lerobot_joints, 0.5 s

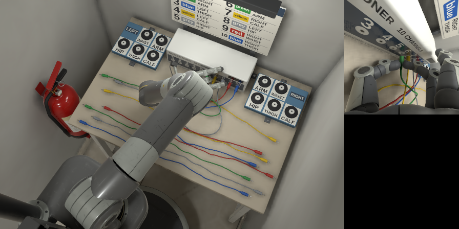R joints 13 79 32 103 62 -94 31, 712 16 49, 77 -43 -46, 9 -65 75, 4, tips 0 -15 158, 30 94 176, 0 12 161, -30 99 175. Torso joints 946. Base. Camera 61 -271 1470, 29 21 -93, 52 -85 -3
{"j1.pos": 12.6, "j2.pos": 79.0, "j3.pos": 32.0, "j4.pos": 103.4, "j5.pos": 61.6, "j6.pos": -93.5, "j7.pos": 30.8, "grip.pos": 2, "thumb_x.pos": 0.0, "thumb_y.pos": -14.9, "thumb_z.pos": 158.2, "index_x.pos": 30.3, "index_y.pos": 94.0, "index_z.pos": 176.5, "middle_x.pos": 0.0, "middle_y.pos": 12.1, "middle_z.pos": 161.2, "ring_x.pos": -30.3, "ring_y.pos": 99.4, "ring_z.pos": 175.0, "t1.pos": 946.4, "forward.pos": 0.0, "left.pos": 0.0, "turn_left.pos": 0.0}

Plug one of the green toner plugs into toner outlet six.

{"j1.pos": 12.4, "j2.pos": 79.3, "j3.pos": 32.0, "j4.pos": 101.9, "j5.pos": 61.3, "j6.pos": -92.2, "j7.pos": 29.6, "grip.pos": 0, "thumb_x.pos": 0.0, "thumb_y.pos": 0.6, "thumb_z.pos": 148.1, "index_x.pos": 30.3, "index_y.pos": 94.0, "index_z.pos": 176.4, "middle_x.pos": 0.0, "middle_y.pos": -13.1, "middle_z.pos": 143.8, "ring_x.pos": -30.3, "ring_y.pos": 99.1, "ring_z.pos": 175.1, "t1.pos": 946.3, "forward.pos": 0.0, "left.pos": 0.0, "turn_left.pos": 0.0}
